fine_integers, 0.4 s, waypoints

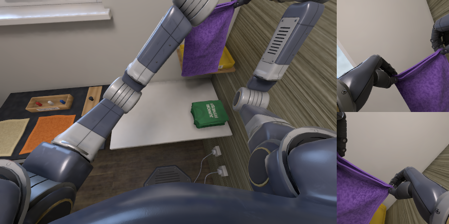R 630 -314 1485, 60 9 -80, 79 13 61, 0, tips 15 40 125, 21 58 126, 4 53 127, -12 48 122, -28 50 109. L 602 -138 1485, 60 -19 -78, -79 -6 -60, 0, tips 14 -38 125, 20 -53 126, 4 -52 126, -12 -47 122, -28 -49 110. Base. Head -6 60. Camera 94 -9 1665, 50 -5 -87, -11 -99 0
63016,-31402,148527,17102,20042,6713,42,1490,4017,12458,2088,5769,12572,401,5347,12653,-1224,4810,12170,-2800,5023,10926,60179,-13811,148498,-19011,19107,-8455,8,1427,-3771,12480,2035,-5342,12644,358,-5216,12611,-1242,-4706,12187,-2807,-4869,10951,0,0,0,-1060,10478

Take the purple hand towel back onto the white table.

63613,-31465,148327,17113,20052,6703,0,1740,5902,11723,2020,4780,12215,461,4645,12333,-1224,4880,12169,-2769,5050,10921,60796,-13676,148298,-19032,19115,-8435,0,1690,-5757,11747,1999,-4021,12158,459,-4612,12292,-1241,-4773,12184,-2793,-4922,10949,-757,0,76,-1060,10477
